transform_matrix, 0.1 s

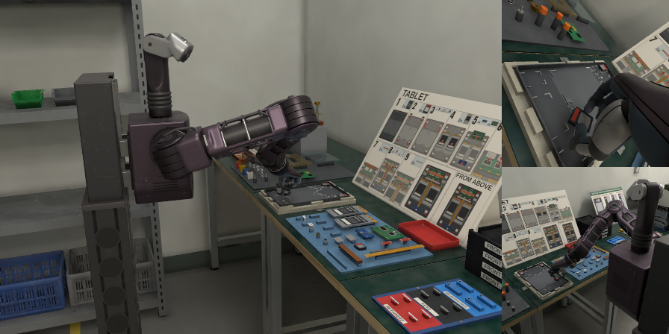R 430 89 38, 4 11 -99, 82 57 9, 9, tips 14 23 91, 15 54 92, 6 37 54, -9 35 48, -18 35 44. Base. Camera -13 -1329 565, 22 93 -28, 97 -23 -2
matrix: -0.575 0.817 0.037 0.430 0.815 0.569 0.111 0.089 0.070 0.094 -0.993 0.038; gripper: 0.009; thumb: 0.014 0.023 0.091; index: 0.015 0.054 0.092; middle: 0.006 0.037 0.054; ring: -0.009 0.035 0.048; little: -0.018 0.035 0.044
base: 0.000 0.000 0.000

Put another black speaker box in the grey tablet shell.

matrix: -0.709 0.705 0.024 0.427 0.702 0.701 0.128 0.103 0.074 0.108 -0.991 0.037; gripper: 0.000; thumb: 0.014 0.026 0.089; index: 0.016 0.049 0.090; middle: 0.006 0.037 0.055; ring: -0.008 0.035 0.048; little: -0.018 0.034 0.044
